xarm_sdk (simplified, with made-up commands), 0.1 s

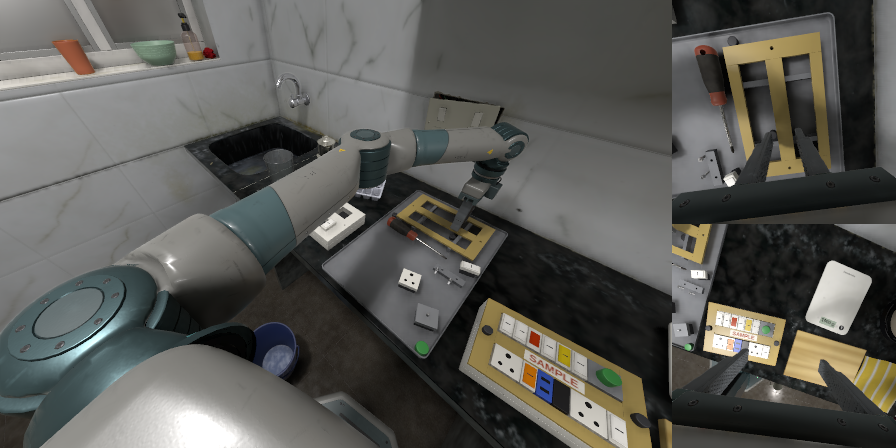R 440 -383 1089, 0 0 -100, 0 -100 0, 128. L 749 -6 896, 0 0 -100, 98 -22 0, 41. Base. Camera 124 42 1388, 59 39 -71, 55 -84 0
right.set_servo_cartesian([439.9, -383.5, 1089.5, 180.0, 0.1, 0.0])
right.set_gripper_position(850)
left.set_servo_cartesian([749.5, -5.9, 895.8, -179.9, -0.2, 77.4])
left.set_gripper_position(275)
base.move(0.0, 0.0, 0.0)

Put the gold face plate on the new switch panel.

right.set_servo_cartesian([440.0, -383.5, 1089.4, 180.0, 0.1, 0.0])
left.set_servo_cartesian([749.5, -6.6, 877.6, -180.2, 0.1, 76.9])
